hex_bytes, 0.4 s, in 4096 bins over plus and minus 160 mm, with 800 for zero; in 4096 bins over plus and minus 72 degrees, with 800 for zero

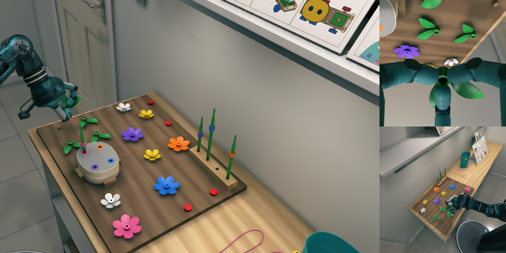R -331 649 909, 26 84 48, -40 -36 84, 13, tips 0 -14 136, 13 7 136, -13 7 135. Base. Camera 1634, 4 61 80, 100 -7 0

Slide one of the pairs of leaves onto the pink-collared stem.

7666F4745851927498FFF800800800800800800800800800800800800
